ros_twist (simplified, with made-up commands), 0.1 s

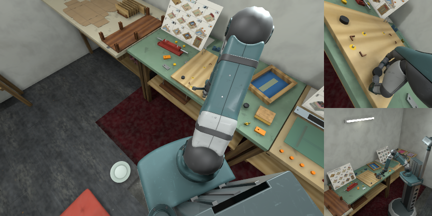R 424 -292 -1, 1 0 -100, 75 -66 0, 10, tips 17 29 106, 18 63 107, 6 44 67. Base. Camera -2 156 765, 47 -18 -86, -35 -94 0

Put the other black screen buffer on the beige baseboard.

twist: {linear: {x: 0.000, y: 0.000, z: 0.000}, angular: {x: 0.00, y: 0.00, z: 0.00}}
gripper: {position: 0.011}
thumb: {thumb_x: -0.010, thumb_y: -0.020, thumb_z: 0.000}
index: {index_x: 0.000, index_y: 0.031, index_z: -0.001}
middle: {middle_x: 0.000, middle_y: 0.000, middle_z: 0.000}
cmd_vel: {linear: {x: 0.000, y: 0.000}, angular: {z: 0.00}}
